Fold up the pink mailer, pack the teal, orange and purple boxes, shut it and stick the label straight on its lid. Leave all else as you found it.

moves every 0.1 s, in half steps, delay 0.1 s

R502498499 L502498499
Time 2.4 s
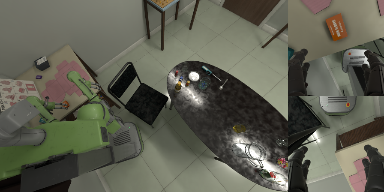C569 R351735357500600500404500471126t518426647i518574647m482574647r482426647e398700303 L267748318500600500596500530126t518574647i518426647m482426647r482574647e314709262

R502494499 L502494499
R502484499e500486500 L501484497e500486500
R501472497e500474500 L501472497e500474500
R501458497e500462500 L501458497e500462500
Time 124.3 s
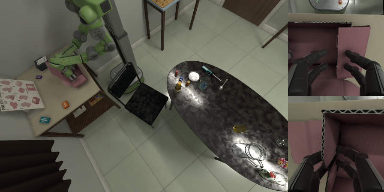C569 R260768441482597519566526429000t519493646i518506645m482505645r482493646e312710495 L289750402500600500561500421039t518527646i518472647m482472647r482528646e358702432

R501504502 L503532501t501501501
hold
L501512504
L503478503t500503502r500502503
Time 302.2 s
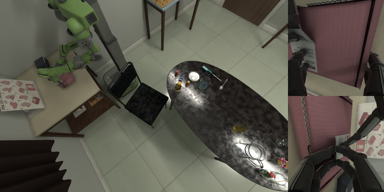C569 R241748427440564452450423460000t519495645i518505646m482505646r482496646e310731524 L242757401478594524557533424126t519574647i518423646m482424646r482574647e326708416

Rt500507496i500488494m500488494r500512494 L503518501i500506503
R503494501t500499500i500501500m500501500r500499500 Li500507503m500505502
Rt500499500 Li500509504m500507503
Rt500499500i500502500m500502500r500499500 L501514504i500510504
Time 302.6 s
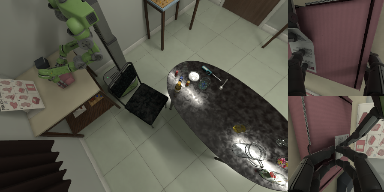C569 R241748427440564452450423460000t519493645i518506646m482507646r482494646e310731524 L242758400477594525556534425126t519574647i518421645m482422645r482574647e327709415

R503498501t500498500i500502500m500502500r500499500 Li500511504m500508504
Rt500494500i500507500m500507500r500493500 Li500511504m500509504
Rt500491500i500508500m500508500r500491499 Li500512504
Rt500491500i500507500r500490499 Li500512504m500509503
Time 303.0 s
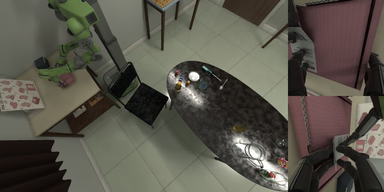C569 R242748427440564452450423460006t518488646i518510646m482511646r482489647e310731524 L242757401476594526556535425126t519574647i518423645m482423646r482574647e327709415

Rt500493500r500492499
Rr500492500 Li500513505m500510504
Rt500498500i500499500m500498500r500497500
R503502503t500507498i500489496m500489496r500509497 Li500514505
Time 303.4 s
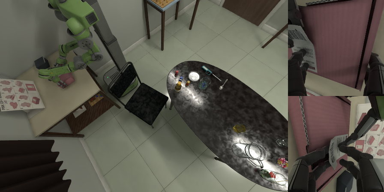C569 R241747427440564452450423460018t518481646i518515646m482515646r482485645e310731523 L242757401476594526556535425126t519574647i518423645m482424646r482574647e327709415

R503500503t500516494i500478490m500478490r500520492 Lm500510504
R503498503502496499500t500523490i500470483m500471483r500529485 Li500515505m500511504
R504496505502484499500t500512495i500486493m500486493r500517492
R506496506500470500500t500502500i500500501m500497499r500507498
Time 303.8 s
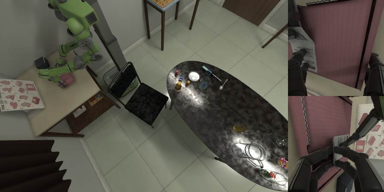C569 R241748427441565451451424458000t519490644i518501641m482504642r482492644e310731523 L242757401476594526556535425126t519574647i518424646m482425646r482574647e327709415

R507494508500462500500t500498501i500503502m500501501r500502500 Lt499499500i500516506
R508496510500460500500t500496501i500504502m500504502r500499501e526500502 Lm500511504r500499500
R506496511500460500500t500496500i500505502m500505502r500498501e521502493
R506496511501462502500t500497499i500507502m500505502r500497501e517502488 Li500517506m500512504
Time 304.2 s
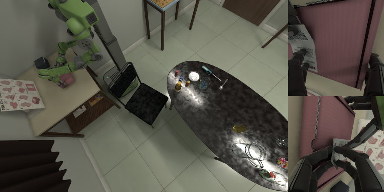C569 R242748428453565440461424448000t518487646i518504643m482506643r482491644e314731525 L242757401476594526556535425126t518574647i518424646m482425646r482574647e327709415

R504496507501474502500t500497500i500506502r500497502
Ri500505501m500504501r500497501 Li500518506r500499500
Rt500499500i500504501m500503501 Li500518505
Rt500499500i500503501m500503501 Li500518505m500512503
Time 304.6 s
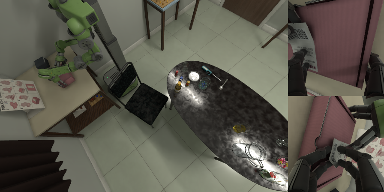C569 R243747429464564433472424442012t518483647i518511645m482512645r482487646e316731523 L242757401476594526555535424126t518574646i518424646m482426646r482575646e327710415

R501498502i500501501r500499500 Lt501500500i500518505
R503498503i500499500m500499500 L504520499i500518505
R506498504 L504524499
R509498508t500499500i500500499m500500499r500499500 Li500519505m500512504
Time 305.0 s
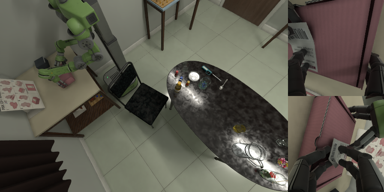C569 R243747429464565433472424442015t518481647i518512646m482513646r482486646e316731523 L242757401476594526555535424126t519575646i518425646m482426646r482575646e327710415

R509496509t500499500i500502500m500502500 Li500520506r500498501
R512496511t500499500r500499499 Lt500499501
R513494513i500502500m500502500 Lm500513505r500497501
R515494514t500501500 Li500521507
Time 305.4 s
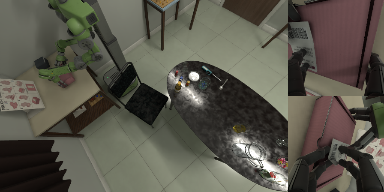C569 R244747429464564432472423442017t518480647i518513645m482514645r482484647e317731524 L242758401476593526555536424126t519575646i518424645m482425645r482575646e327710415

R516496516t500501500r500500498 Li500522507
R515496514r500500497 Lt499499500m500514506
R513496513 Lm500515506
Rr500501497 Li500523507r500501500
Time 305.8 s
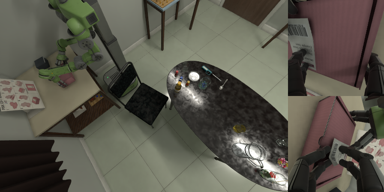C569 R247746431464564432472423442017t518481647i518514645m482515645r482483647e319730527 L242758401476593527554536424126t519574647i518424645m482424646r482573647e327710415

R507498508r500502497 Lt500500499i500524508m500516506
Rr500502497e502504499 Lm500517506
Rr500502497 Li500524507m500517505
Ri500502500m500502500r500500499 Li500524507
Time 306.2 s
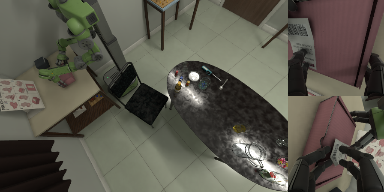C569 R248746432464564432472423442017t518481647i518514645m482515645r482484645e320730527 L242757401475593527554536424126t518574646i518425646m482425647r482574647e327710415

Ri500503501m500503501r500497502 Lt500500501i500524507
R503500501i500504501m500503501 Li500524506
R505500503m500503501
R508500506r500499501 Lm500516505
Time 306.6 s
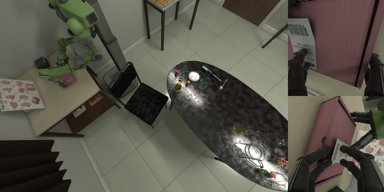C569 R249746433464565433471424442020t518481647i518517646m482517646r482482646e321730528 L242757401475593527555536425126t518575646i518426647m482426647r482574647e327710415

R511500507
R514500510
R516498509 Lt501498500m500516504
R518494511
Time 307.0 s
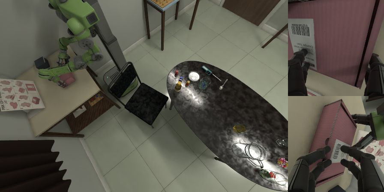C569 R251746435464564433472424442021t518481647i518518646m482519646r482481647e323729531 L242757402475593526555536425126t518575646i518426647m482426647r482574647e327710415

R518494511 Lt501498501
R511496507i500501501 Lt500498501
Lm500515505
hold
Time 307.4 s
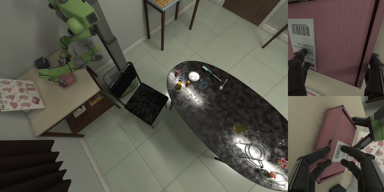C569 R254744437464565433472424442022t518481647i518519647m482519646r482481647e325727535 L242757402475593526555536425126t519574646i518426647m482427646r482574647e326710415

hold
hold
hold
R498504494
hold
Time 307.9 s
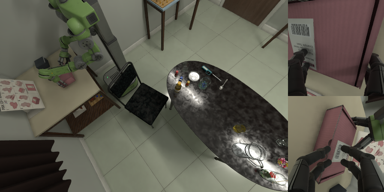C569 R254744437464565433471424442022t518481647i518519647m482519646r482481647e325727535 L242757401475593526555536425126t519574647i518426646m482426647r482574647e326710415

Re491534486
R497500497 Li500524506
hold
Rt500502500i500498500r500501500
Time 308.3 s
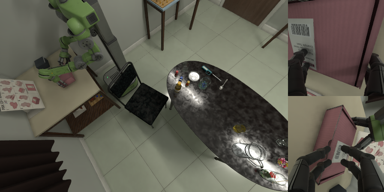C569 R254745437464565433471424442022t518481647i518519647m482519646r482481647e324730534 L242757401475593526555536425126t519574647i518426646m482426647r482574647e327710415

R497500499503504497500t500506500i500494500m500496501r500505500 L505504496492502490500t499498501
R496500501506512494500 L505478496492506490500
R496500501508516493500t500506500i500494500m500495500r500505500 L513474494
R499498503508518493500t500506500i500494500m500494500r500505500 L523490492494502496500t500501500i500513503m500506502
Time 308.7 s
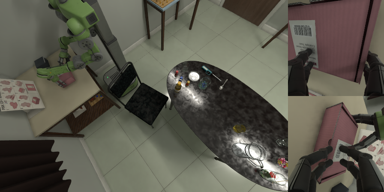C569 R254745437463567435468426442014t518486647i518515647m482516647r482484647e323729533 L242755401478594526554534423121t518573647i518436650m482434649r482574647e326708415

R499496504508518493500t500505500i500494500m500494500r500505500 L524508496i500503501m500492498
R500496506508518493500t500506500i500494500m500494500r500505500 L515520499t501501499i500498500m500487496
R497496505508516493500t500505500i500494500m500494500r500505500 L506522500i500496499m500488496
R497498503509516491500m500494500r500505500 Li500495499
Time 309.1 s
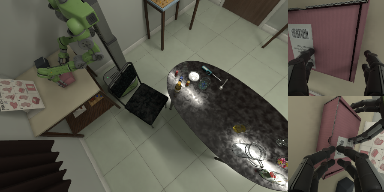C569 R253745438459573445455432442000t518493647i518508647m482509647r482491647e318729532 L245755400479595525554532422118t518573647i518439651m482431649r482574647e328708415

R495498504509518491500t500503499i500495498m500496498r500503499 L509504509i500494499
R496498506508518493500t500506497i500492496m500493497r500506497 L521484518i500494499
R497498505508518493500t500505498i500492497m500494498r500505498 L535482528i500496499
R500496506508516493500t500505498i500492497m500494498r500506498 L545492533i500495498
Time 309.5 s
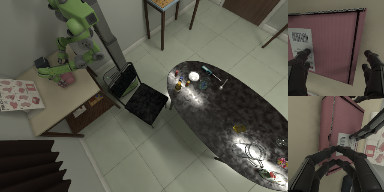C569 R252745439457578454445437444000t518494647i518507647m482506647r482493647e314728528 L247755401480595525554532422126t519574646i518432649m482427647r482574647e330708416

R499496504508516493500e491494486 L538512525e531524517
R499498504508518493500i500493497 L516524511i500497498e513528506
R499500503508516493500r500505498 L503522501i500498499
R496500501506512494500t500504498m500495498
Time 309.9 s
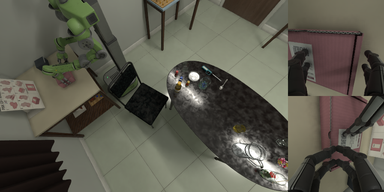C569 R251744440456583466434444449000t518494647i518506647m482506647r482493647e311726524 L254756406480595524554531422126t519574646i518427647m482426647r482574647e336712420

R492504484506508494500 L503486497
R482504460506504492500i500494497 L508460493
R468510448e480496460 L521438476e501480491
R454518450m500495497 L536432456e503486484
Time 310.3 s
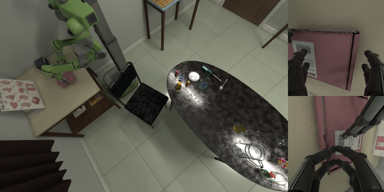C569 R248745435459587471429450450000t518494647i518506647m482506647r482493647e307724516 L255751404480595524554531422126t519574646i518426646m482426647r482574647e336711420

R459526467e484500472 L545436439492496503500e509492484
R478532484t500503498e494498489 L545444428482492504500e513500489
R492524496m500496498r500504498 L545446426476490504500e516502492
Rt500504498i500492496m500493497r500506497 L545450426474488504500
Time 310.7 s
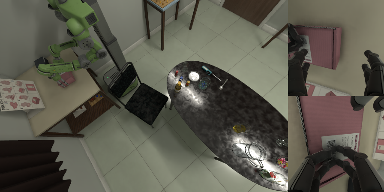C569 R241750429460587471429450450000t518496646i518507647m482506647r482494646e303723509 L263739391477596516556526422126t519574646i518426646m482426647r482574647e338709417

R493500498t500515492i500474485m500476486r500521488 L542450425474488504500
R482482491t500525484i500460471m500462473r500535475 L542452425474488504500
R470478480t500529480i500457466m500459467r500539469 L544454424474488504500
R464486474m500460468 L549456427474490504500
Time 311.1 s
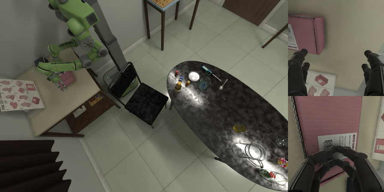C569 R239748427460587471429450450000t518496645i518506646m482505646r482495645e302723507 L272729375472596496562514423126t519574646i518426646m482426647r482574647e342709416

R472508480 L559466430478494503500
R485524488t501529480i500457466m500460468r500539470 L568478433484498501500
R495524497 L576494439489502497500
L580504444492504496500
